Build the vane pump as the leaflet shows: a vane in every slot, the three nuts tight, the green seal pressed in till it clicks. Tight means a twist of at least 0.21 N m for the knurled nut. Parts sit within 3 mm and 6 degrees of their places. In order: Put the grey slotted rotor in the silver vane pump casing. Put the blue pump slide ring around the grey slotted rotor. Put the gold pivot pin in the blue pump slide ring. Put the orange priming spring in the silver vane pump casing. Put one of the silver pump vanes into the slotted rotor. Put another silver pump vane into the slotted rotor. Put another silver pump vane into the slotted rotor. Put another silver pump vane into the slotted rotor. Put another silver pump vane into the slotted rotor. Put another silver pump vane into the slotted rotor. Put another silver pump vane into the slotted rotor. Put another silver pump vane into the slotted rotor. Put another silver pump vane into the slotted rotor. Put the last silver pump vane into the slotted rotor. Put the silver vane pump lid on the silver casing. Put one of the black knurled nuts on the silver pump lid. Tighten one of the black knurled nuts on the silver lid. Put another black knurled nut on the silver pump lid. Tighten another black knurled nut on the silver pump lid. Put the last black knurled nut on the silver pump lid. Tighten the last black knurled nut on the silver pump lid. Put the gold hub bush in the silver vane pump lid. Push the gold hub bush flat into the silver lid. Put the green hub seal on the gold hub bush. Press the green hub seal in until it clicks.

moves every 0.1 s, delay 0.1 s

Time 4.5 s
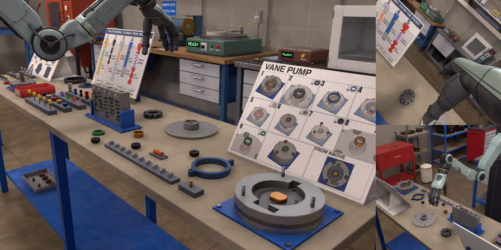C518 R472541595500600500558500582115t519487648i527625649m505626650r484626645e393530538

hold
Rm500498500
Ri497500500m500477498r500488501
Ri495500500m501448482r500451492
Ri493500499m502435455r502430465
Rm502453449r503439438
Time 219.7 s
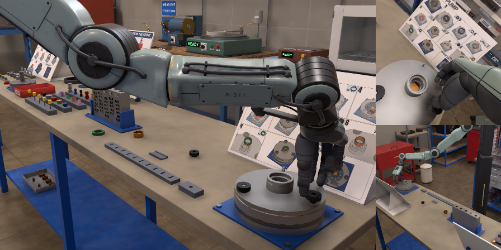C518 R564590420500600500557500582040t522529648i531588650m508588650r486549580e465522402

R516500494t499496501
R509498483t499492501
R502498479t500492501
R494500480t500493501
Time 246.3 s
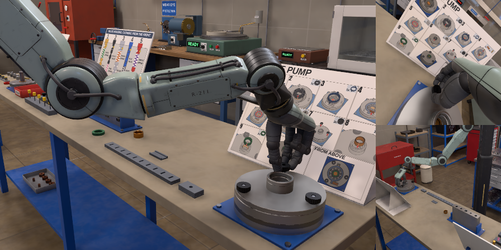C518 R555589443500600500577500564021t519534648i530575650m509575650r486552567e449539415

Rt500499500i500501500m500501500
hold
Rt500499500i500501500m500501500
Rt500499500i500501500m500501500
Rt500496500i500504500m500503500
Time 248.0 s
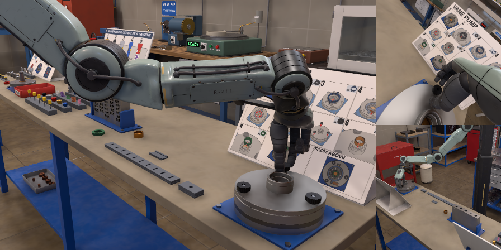C518 R555590443500600500540500592045t520524649i531588650m508589650r486548580e461528412

R503500512
Rt500503500
Rt500507500
R501501502t500508500
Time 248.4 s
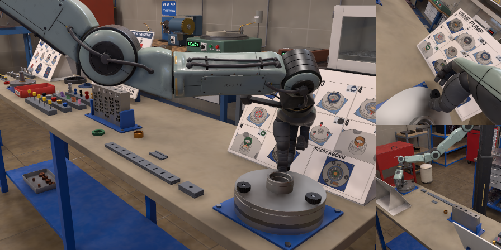C518 R556589446500600500534500594051t519518649i531588650m508589650r486548580e465523414

Rt500509499
R500500503t500510499
R496500507t501511499
R491501513t501512499
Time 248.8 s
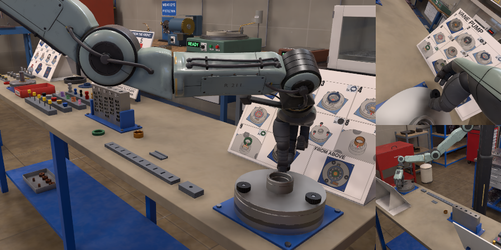C518 R556589446500600500534500594050t518519649i531588650m508589650r486548580e465523414

R494501520t502514499
R503501524t501515498
R514500521t498516498
R521500513t497507498
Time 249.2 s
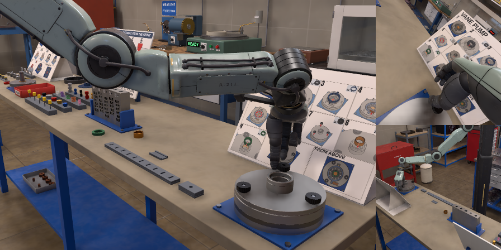C518 R555590455500600500534500594040t522529648i531588650m508589650r486548580e463525417

R519500498t498496500
R513498485t499492501
R504498479t500492501
R496500478t500493501
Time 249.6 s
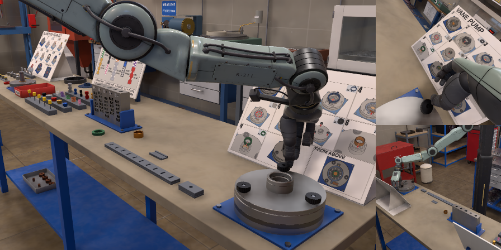C518 R562589453500600500534500594038t519531647i531588650m508589650r486548580e473513418

R487503483t501490502
R481503490t504486503
R477503501t508486503
R478502511t513492502
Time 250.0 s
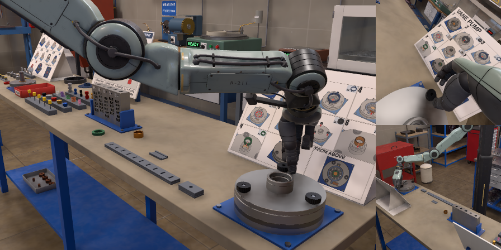C518 R558589446501600500534500594048t511521649i531588650m508589650r486548580e468520414

R489501520t513500500
R502502523t508505500
R513501519t503507499
R519500511t499508499
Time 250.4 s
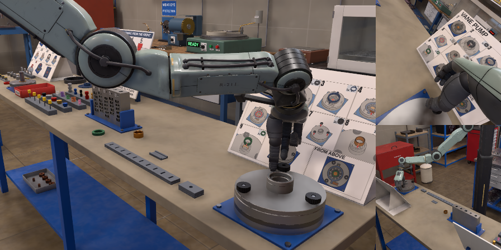C518 R555590455500600500534500594052t526517650i531588650m508589650r486548580e464525417

R518499498t496506499
R514499485t494504500
R505500478t493500500
R497501475t491495501
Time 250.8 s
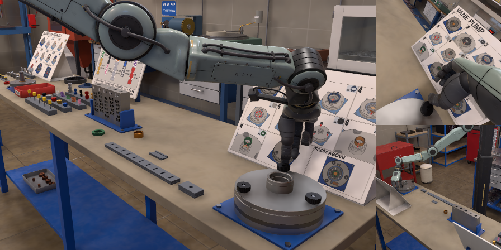C518 R562590453500600500534500594037t526532648i531588650m508589650r486548580e473513418

R488503480t492489501
R481504488t496482503
R477504498t502479503
R477504508t506480503
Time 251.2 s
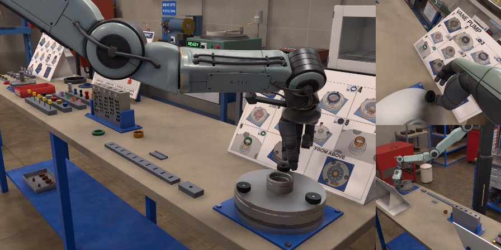C518 R559589447502600500534499594038t506531646i531588650m508589650r486548580e468520414

R486505518t515490502
R499503523t515502501
R511501522t513510501
R519501516t506517500
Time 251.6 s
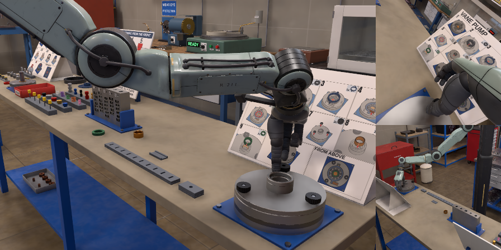C518 R555590454500600500534500594064t523505649i531588650m508589650r486548580e464525417

R520500501t499519500
R515499484t493513499
R505500476t495507499
R497500474t493500500
